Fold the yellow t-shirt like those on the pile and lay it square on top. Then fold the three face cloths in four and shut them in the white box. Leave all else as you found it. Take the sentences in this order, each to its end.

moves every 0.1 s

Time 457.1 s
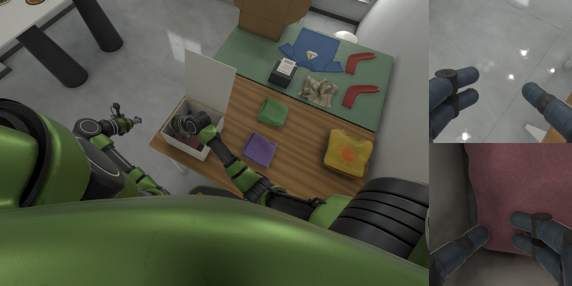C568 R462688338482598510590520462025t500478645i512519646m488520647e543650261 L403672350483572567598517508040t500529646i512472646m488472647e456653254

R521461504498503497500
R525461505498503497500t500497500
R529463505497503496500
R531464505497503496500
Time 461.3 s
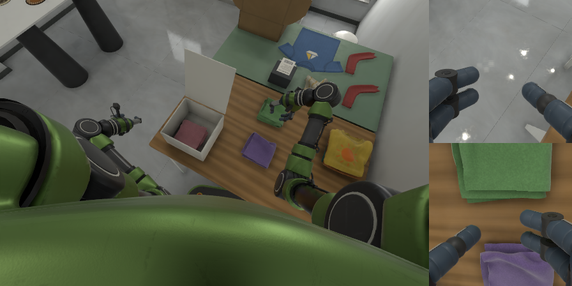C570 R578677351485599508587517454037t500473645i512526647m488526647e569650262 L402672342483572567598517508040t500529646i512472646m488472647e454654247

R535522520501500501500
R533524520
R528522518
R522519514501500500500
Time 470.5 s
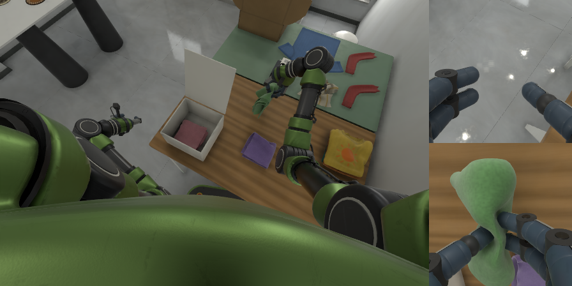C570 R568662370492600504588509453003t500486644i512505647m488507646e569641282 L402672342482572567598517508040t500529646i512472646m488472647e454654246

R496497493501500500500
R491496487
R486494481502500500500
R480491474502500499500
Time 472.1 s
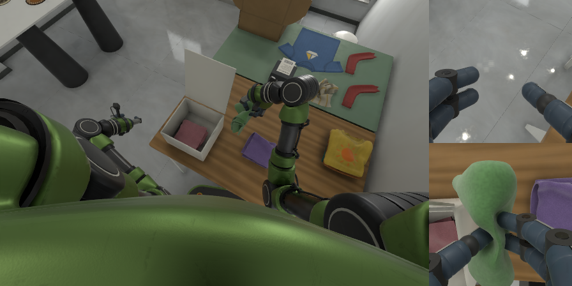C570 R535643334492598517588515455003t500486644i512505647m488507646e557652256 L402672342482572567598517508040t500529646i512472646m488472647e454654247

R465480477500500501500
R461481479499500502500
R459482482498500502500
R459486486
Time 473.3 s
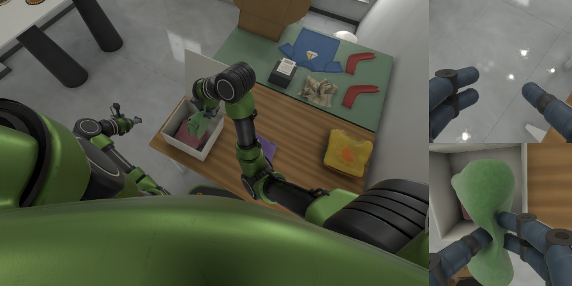C570 R491634328492599509588512454003t500486644i512505647m488507646e539647267 L402672343482573567598517508040t500529646i512472646m488472647e454654247

R458508515498500501500
R460513516498500501500
R462517516498500501500
R466522515
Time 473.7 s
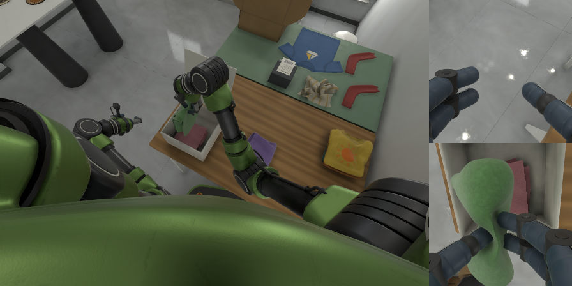C568 R477637341491599506588510454003t500486644i512505647m488507646e534643278 L403672350483573567598517508040t500529646i512472646m488472647e456653254

R471525513
R477526510
R483524508
R490519505
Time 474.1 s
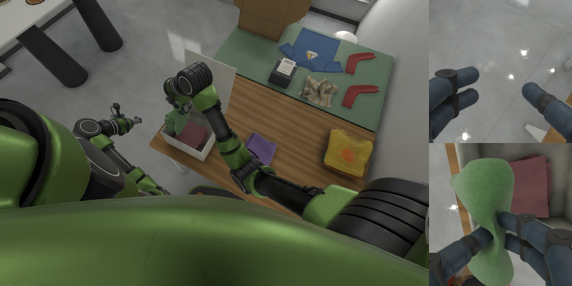C568 R468646345491599505588510453003t500486644i512505647m488507646e532642278 L403672350483572567598517508040t500529646i512472646m488472647e456653254

R494513503500500500500
hold
hold
hold
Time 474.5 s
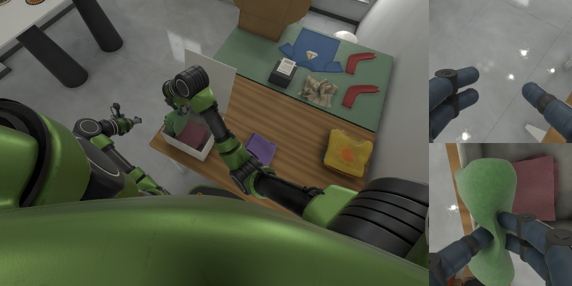C568 R466650347491600505588510453003t500486644i512505647m488507646e531642278 L403672350483572567598517508040t500529646i512472646m488472647e456653254

hold
hold
hold
hold
R500501499501500501500
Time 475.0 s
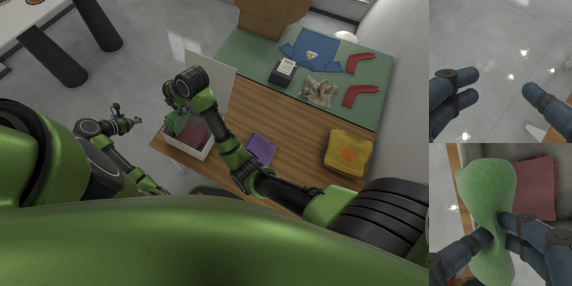C568 R466650347491599505588510453003t500486644i512505647m488507646e531642278 L403672350483572567598517508040t500529646i512472646m488472647e456653254

R499503499
R499506500501500502500
R498509500501500503500
R498514501502500505500
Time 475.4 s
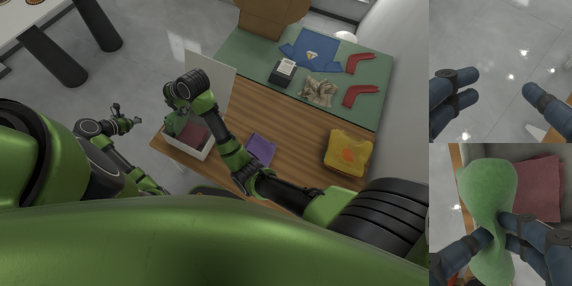C568 R465652347489599506588513453003t500486644i512505647m488507646e532643277 L403672350483572567598517508040t500529646i512472646m488472647e456653254

R498517500503500506500
R500518499504500506500
R502517498504500506500
R504516497504500506500
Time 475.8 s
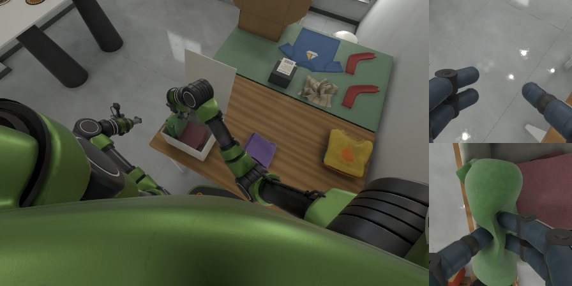C568 R465659347482598510586521454003t500486644i512505647m488507646e536646272 L403672350483572567598517508040t500529646i512472646m488472647e456653254

R506515496503500506500
R509514495
R513513493
R515512492500500499500
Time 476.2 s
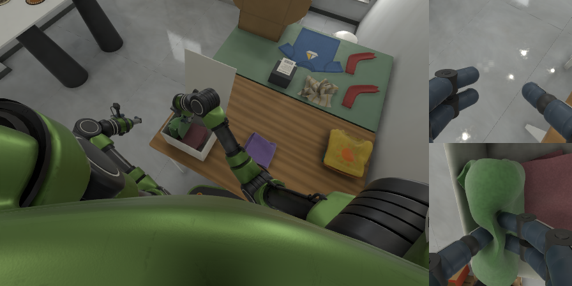C568 R468664346478597512585525455003t500486644i512505647m488506646e541649267 L403672350483572567598517508040t500529646i512472646m488472647e455653254

R516512491499500498500
R515513491498500497500
R514514492498500496500
R513514493498500495500
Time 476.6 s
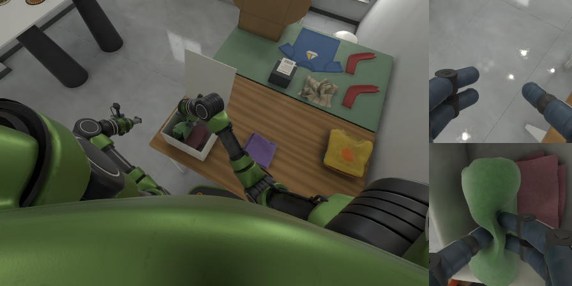C570 R472670336482598510586521454003t500486644i512505647m488506646e543651257 L402672343483572567598517508040t500529646i512472646m488472647e454654247

R513515493498500495500
R512515493497500495500
R511516493497500495500
R509514494498500496500
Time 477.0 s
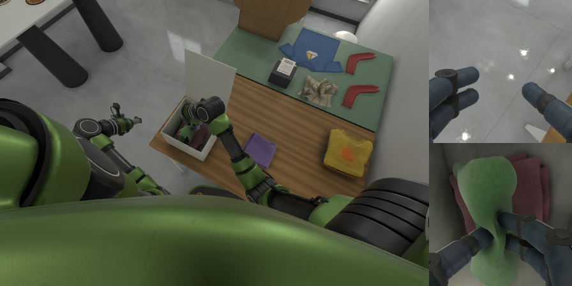C570 R476675334488599507587514453003t500486644i512505647m488507646e544651255 L402672343483572567598517508040t500529646i512472646m488472647e454654247

R507512495498500497500
R505508497499500498500
R504505498499500498500
hold
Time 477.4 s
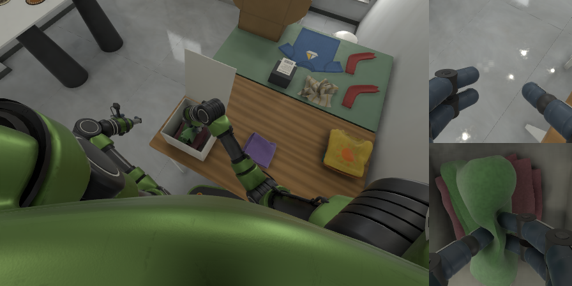C570 R477678333491599505588511453003t500486644i512505647m488507646e545652254 L402672343483572567598517508040t500529646i512472646m488472647e454654247

hold
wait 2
R501500498
R503501498501500501500
R505502497501500502500
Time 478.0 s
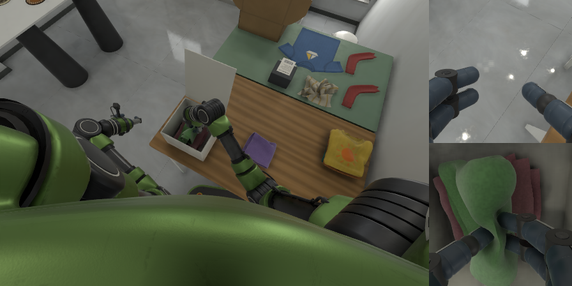C570 R478679333491599505588511453003t500486644i512505647m488507646e545652254 L402672343483572567598517508040t500529646i512472646m488472647e454654247

R508503497502500503500
R510505496502500504500
R511508495502500505500
R510510495502500504500
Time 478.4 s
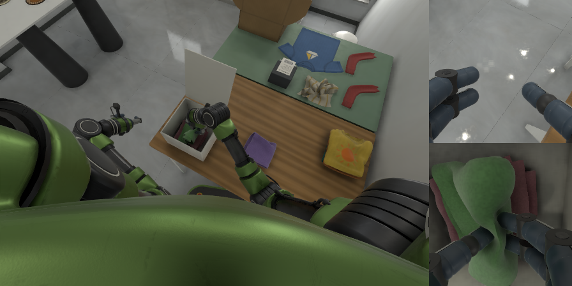C570 R480680332486599507587516454003t500486644i512505647m488507646e548653250 L402672343483572567598517508040t500529646i512472646m488472647e454654247

R509512496502500503500
R506512497
R504512498
R503509499
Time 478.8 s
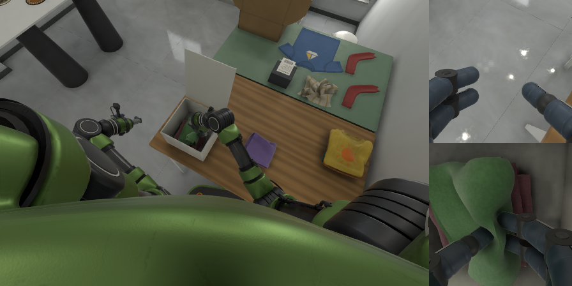C570 R483685331484598509587518454003t500486644i512505647m488507646e551654246 L402672343483572567598517508040t500529646i512472646m488472647e454654247

R502506498
hold
R501501499
hold
